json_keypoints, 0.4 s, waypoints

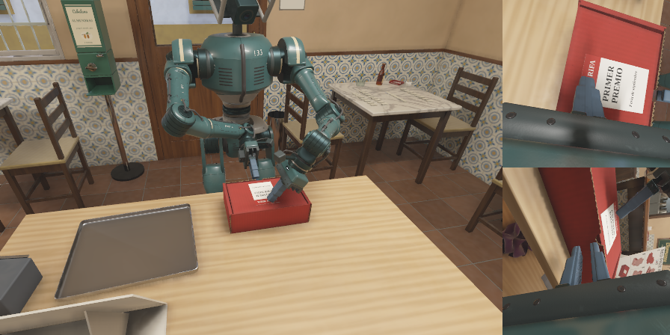R 400 -5 921, 92 0 -40, 40 0 92, 14. L 559 10 951, -2 -55 -83, -100 0 3, 0. Base. Camera 1188 -194 1474, -82 18 -54, 21 98 1
{"right": {"points": [289.6, -4.9, 968.3, 393.0, -4.8, 905.1, 406.5, -4.8, 936.4]}, "left": {"points": [562.3, 75.8, 1051.0, 549.4, 9.5, 951.3, 569.4, 9.6, 950.6]}, "base": [0.0, 0.0, 0.000]}

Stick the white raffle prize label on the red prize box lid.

{"right": {"points": [306.3, -4.5, 958.9, 409.4, -4.2, 895.1, 423.1, -4.2, 926.3]}, "left": {"points": [558.6, 76.3, 1047.2, 545.5, 10.3, 947.3, 565.5, 10.4, 946.6]}, "base": [0.2, 0.5, 0.000]}
